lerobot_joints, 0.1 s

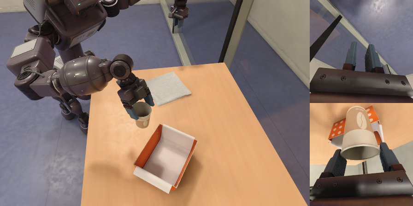R joints 125 68 -60 79 -109 85 -137, 922 -266 206, 47 -4 -88, 8 100 0, 72. L joints 119 107 -65 114 105 -93 -57, 656 395 171, 0 0 -100, -100 9 0, 21. Torso joints 49. Camera 1240 -607 779, -39 52 -76, 80 60 0
{"right_j1.pos": 124.6, "right_j2.pos": 68.0, "right_j3.pos": -59.6, "right_j4.pos": 78.7, "right_j5.pos": -108.6, "right_j6.pos": 85.0, "right_j7.pos": -137.3, "right_grip.pos": 77, "left_j1.pos": 118.8, "left_j2.pos": 106.5, "left_j3.pos": -65.2, "left_j4.pos": 114.2, "left_j5.pos": 105.3, "left_j6.pos": -93.4, "left_j7.pos": -57.3, "left_grip.pos": 22, "t1.pos": 48.8}

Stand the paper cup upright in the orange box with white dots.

{"right_j1.pos": 126.7, "right_j2.pos": 62.0, "right_j3.pos": -60.6, "right_j4.pos": 63.8, "right_j5.pos": -110.0, "right_j6.pos": 81.8, "right_j7.pos": -145.5, "right_grip.pos": 74, "left_j1.pos": 116.9, "left_j2.pos": 106.2, "left_j3.pos": -65.0, "left_j4.pos": 111.2, "left_j5.pos": 104.0, "left_j6.pos": -92.5, "left_j7.pos": -76.1, "left_grip.pos": 22, "t1.pos": 48.9}
